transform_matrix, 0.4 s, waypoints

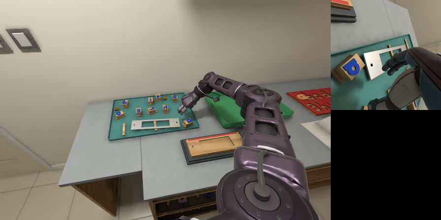R 475 -463 79, 32 -6 -95, 8 100 -4, 54, tips 13 6 105, 20 72 105, 5 73 105, -9 34 55, -18 33 50. Base. Head -37 43. Camera 117 -54 579, 58 -44 -68, -60 -80 0
matrix: -0.944 0.084 0.320 0.475 0.067 0.996 -0.061 -0.463 -0.324 -0.036 -0.946 0.079; gripper: 0.054; thumb: 0.013 0.006 0.105; index: 0.020 0.072 0.105; middle: 0.005 0.073 0.105; ring: -0.009 0.034 0.055; little: -0.018 0.033 0.050
base: 0.000 0.000 0.000
head: -0.649 0.751

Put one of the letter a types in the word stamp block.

matrix: -0.967 0.044 0.250 0.433 0.043 0.999 -0.013 -0.437 -0.250 -0.002 -0.968 0.080; index: 0.020 0.073 0.106
